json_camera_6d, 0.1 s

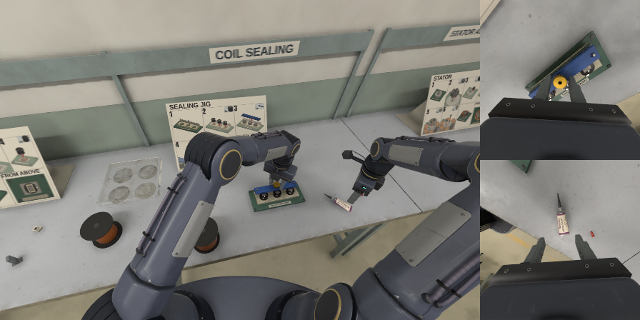R 413 121 735, 0 66 75, 60 -60 53, 60. L 146 95 813, 0 66 75, 85 40 -35, 34. Base. Head 0 49. Camera 741, 0 -66 -75
{"right": {"position": [0.413, 0.121, 0.735], "rotation": [-0.797, -0.456, 0.396, 0.604, -0.599, 0.527], "gripper": 0.060}, "left": {"position": [0.146, 0.095, 0.813], "rotation": [0.533, -0.636, 0.558, 0.846, 0.401, -0.351], "gripper": 0.034}, "base": [0.000, 0.000, 0.000], "head": [0.000, 0.852]}

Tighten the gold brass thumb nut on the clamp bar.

{"right": {"position": [0.413, 0.121, 0.735], "rotation": [-0.797, -0.456, 0.396, 0.604, -0.599, 0.525], "gripper": 0.060}, "left": {"position": [0.146, 0.095, 0.813], "rotation": [0.533, -0.637, 0.557, 0.846, 0.399, -0.354], "gripper": 0.033}, "base": [0.000, 0.000, 0.000], "head": [-0.003, 0.851]}
